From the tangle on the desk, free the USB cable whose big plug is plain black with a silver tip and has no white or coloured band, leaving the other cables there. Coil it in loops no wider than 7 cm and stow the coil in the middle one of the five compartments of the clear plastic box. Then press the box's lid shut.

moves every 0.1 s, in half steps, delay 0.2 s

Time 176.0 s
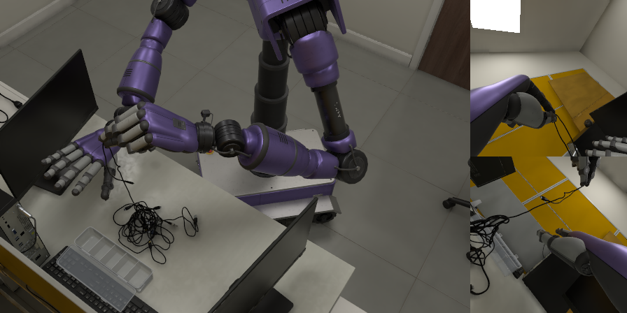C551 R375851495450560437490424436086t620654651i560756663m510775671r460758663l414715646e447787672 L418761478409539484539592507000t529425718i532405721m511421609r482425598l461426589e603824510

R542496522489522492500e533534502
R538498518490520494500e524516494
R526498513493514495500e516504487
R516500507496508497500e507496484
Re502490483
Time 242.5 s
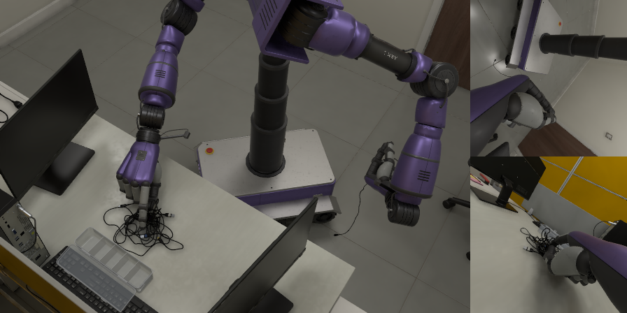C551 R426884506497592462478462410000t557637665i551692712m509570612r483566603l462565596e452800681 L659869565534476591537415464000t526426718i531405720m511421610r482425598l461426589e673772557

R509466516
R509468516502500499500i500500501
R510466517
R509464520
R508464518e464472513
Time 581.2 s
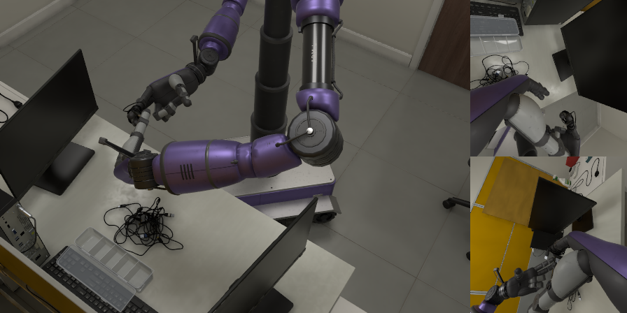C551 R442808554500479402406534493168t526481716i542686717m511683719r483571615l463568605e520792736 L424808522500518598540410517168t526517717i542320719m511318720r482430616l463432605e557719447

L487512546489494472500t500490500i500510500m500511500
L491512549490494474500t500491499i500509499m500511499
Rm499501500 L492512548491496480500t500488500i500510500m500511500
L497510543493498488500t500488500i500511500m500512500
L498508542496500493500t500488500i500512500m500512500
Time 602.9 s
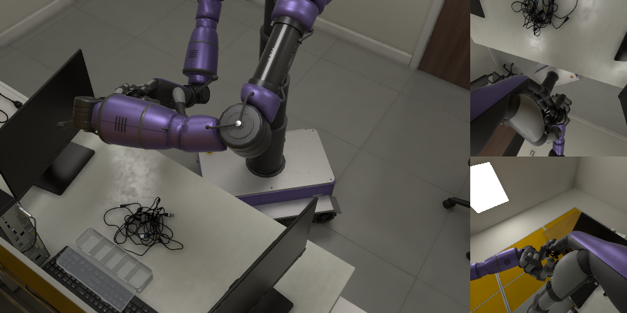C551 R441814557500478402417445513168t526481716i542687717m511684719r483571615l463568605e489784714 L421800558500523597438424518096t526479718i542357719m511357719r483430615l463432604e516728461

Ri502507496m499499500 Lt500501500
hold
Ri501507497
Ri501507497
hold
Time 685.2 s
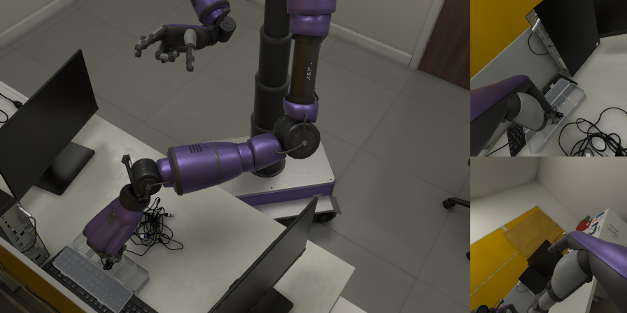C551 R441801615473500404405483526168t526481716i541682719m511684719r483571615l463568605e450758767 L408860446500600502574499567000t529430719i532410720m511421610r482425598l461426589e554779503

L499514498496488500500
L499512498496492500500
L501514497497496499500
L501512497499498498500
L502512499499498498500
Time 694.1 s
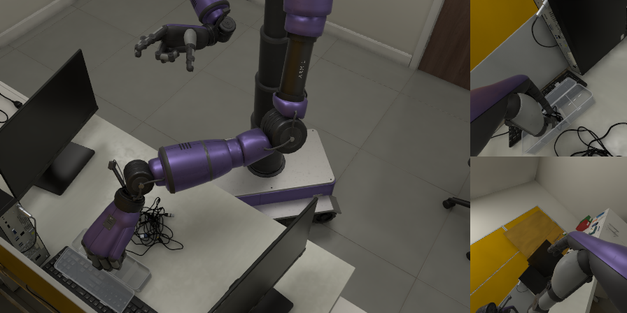C551 R441801615473500404405483526168t526481716i541682719m511684719r483571615l463568605e450758767 L406864444499600500564501576000t526436717i528398718m511423629r483429614l463431603e548781508

L503480501t501489496i502510497m500500494r500499495l501499496
L503480501t500494498i500504498m500500494r500499495l501499496
L503480501t500497500i500501500m500500495r500499495l501499496
L502480499t500499500i500499500m500500495r500499495l500499496
L502482499t500501501i500499501m500500495r499499495l500499496
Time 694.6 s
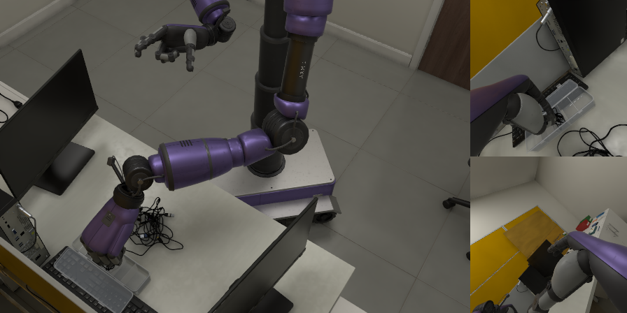C551 R441801615473500404405483526168t526481716i541682719m511684719r483571615l463568605e450758767 L406858444499600500564501576000t527428715i529405717m512424619r483428605l463429595e549780507

Lt500502501i500498501m500500495r499499495l500499496
L501494502t499503501i499497501m500499496r499498497l500499497
Lt499509502i498494502m499501513r500502513l501503510
L503498501i499495502m499501514
Lt500506501r500502511
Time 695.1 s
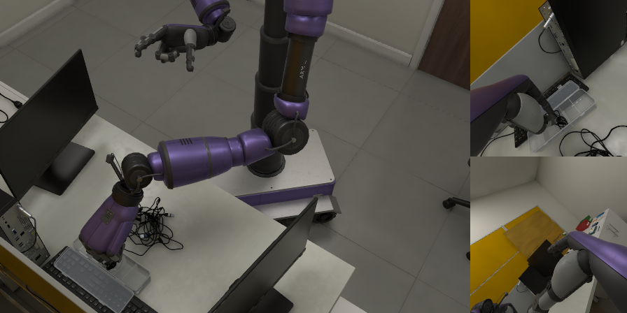C551 R441801615473500404405483526168t526481716i541682719m511684719r483571615l463568605e450758767 L406856444500600500565500576000t526432717i528402718m512424616r482428602l462429593e549780507

Lm500500504r500500504l500500503
Lm500500503r500500503l500500503
Lr500500502
L504492503
L505484504500502500500
L507480505
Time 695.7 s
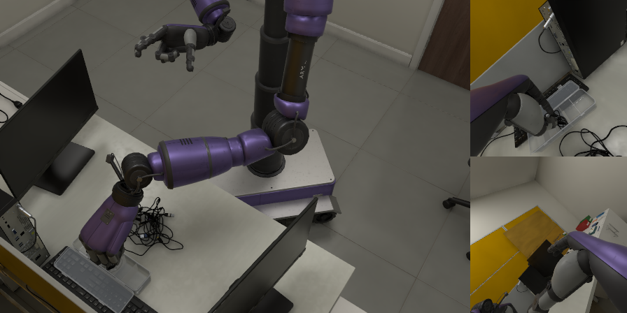C551 R441801615473500404405483526168t526481716i541682719m511684719r483571615l463568605e450758767 L406856444500600500565500576000t526437717i528398720m511424630r483430616l462431604e549780507

L509480504500504500500
L507480505
L506480503502504499500
L505486502
hold
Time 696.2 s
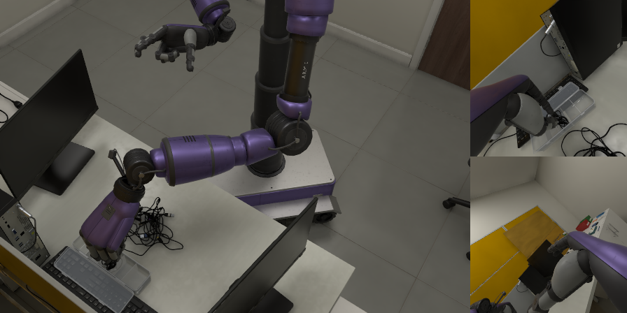C551 R441801615474500404405483526168t526481716i541682719m511684719r483571615l463568605e450758767 L407851445499600500567501574000t526437717i528398720m511424630r483430616l462431604e552780505

hold
L513488490
L525478479500498500500
L538478470500494500500
L545490466500492500500
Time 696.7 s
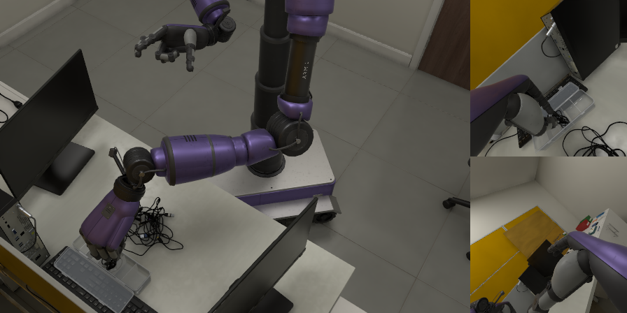C551 R441801615473500404405483526168t526481716i541682719m511684719r483571615l463568605e450758767 L410848443500600500567500575000t526437717i528398720m511424630r483430616l462431604e554779503

L548496459500488500500
L548498459502488499500
L542498465501488497500
L532498475499492498500
L518498488
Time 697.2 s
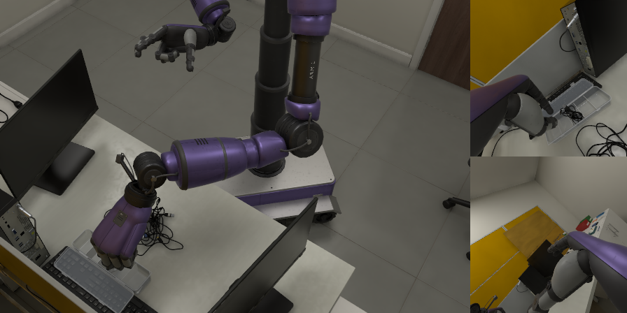C551 R441801615473500404405483526168t526481716i541682719m511684719r483571615l463568605e450758767 L420847434499600501560500580000t526437717i528399720m511424630r483430616l462431604e560778502

L507498496499498498500
hold
hold
L490502506t500504500i499496500
L478506510t500513500i498488499
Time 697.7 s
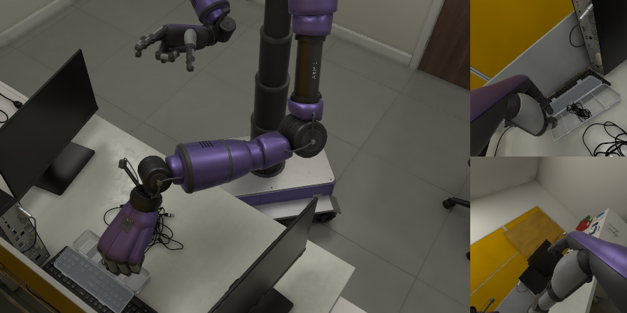C551 R441801615473500404405483526168t526481716i541682719m511684719r483571615l463568605e450758767 L423846431500600501557500582000t526437717i528399720m511424630r483430616l462431604e561778502

L472508511t500513500i498487500
L472506511i499490500
L474504510
L476504511
L478510510i500499500m499500500
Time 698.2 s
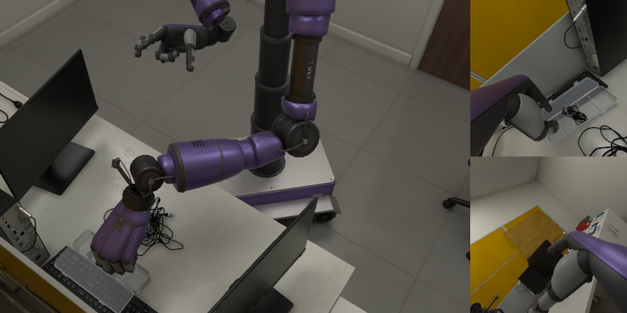C551 R441801615473500404405483526168t526481716i541682719m511684719r483571615l463568605e450758767 L416848433501600501557499582019t526451717i527386719m511424630r483430616l462431604e553779503

L482514508
L490518506
L496518505i500499500m499500500
L499518503e472498499
L501516502i501499500
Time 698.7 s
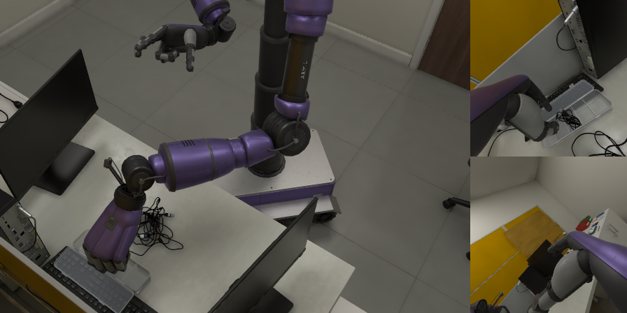C551 R441801615473500404405483526168t526481716i541682719m511684719r483571615l463568605e450758767 L411853435501600501558499582020t526451717i527386719m510424630r483430616l462431604e549779505

L503516501m499500499
L503516501
L503516501i500499500m498500500
L501516502i501499500
L501516502m498501500
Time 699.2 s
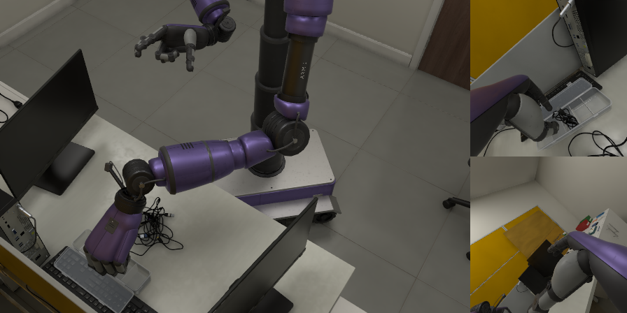C551 R441801615473500404405483526168t526481716i541682719m511684719r483571615l463568605e450759767 L411858435500600501558499582020t526451717i529386719m509423630r483430616l462431604e549780505

L501514502i501499500m498501499
L503508501i499499500m499500499
Li498499500
Lm501500500
Li497499500
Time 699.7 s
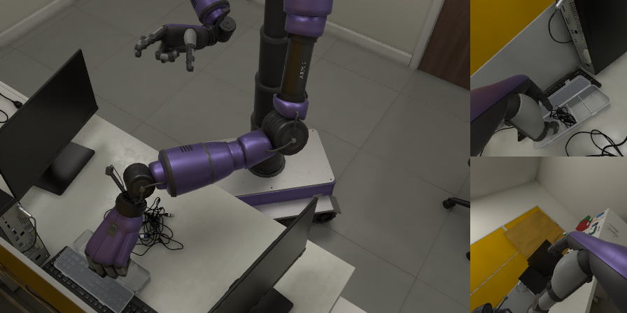C551 R441801615473500404405483526168t526481716i541682719m511684719r483571615l463568605e450759767 L410861435500600500558499582020t526451717i531386719m507424630r483430616l462431604e548780506

Lm501500500
Li499499500
Li499500500
Lt500495500i499503500m501500500
hold
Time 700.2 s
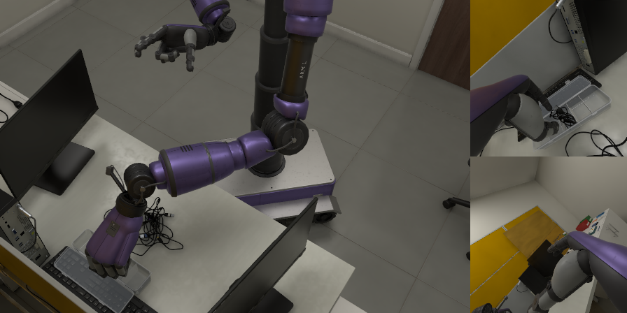C551 R441801615473500404405483526168t526481716i541682719m511684719r483571615l463568605e450759767 L410861436500600500557500582021t526451717i529385719m509424630r483430616l462431604e548780506

L501500502i500503500m500500501
Lt500496500i500504500
hold
Lt500496500i499504500
Lt500497500i499505500m501500500
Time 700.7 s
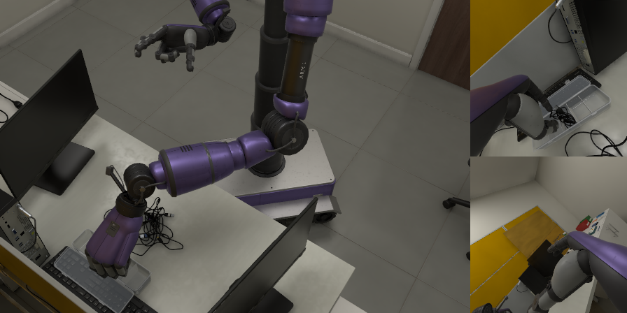C551 R441801615473500404405483526168t526481716i541682719m511684719r483571615l463568605e450759767 L410862436500600500557500582013t526445717i529388720m510424630r483430616l462431604e548780507

Lt500497500i499505500
Lt500497500i500506500
Lt500496500i500506500
Li500506500
Lt499496500i500507499
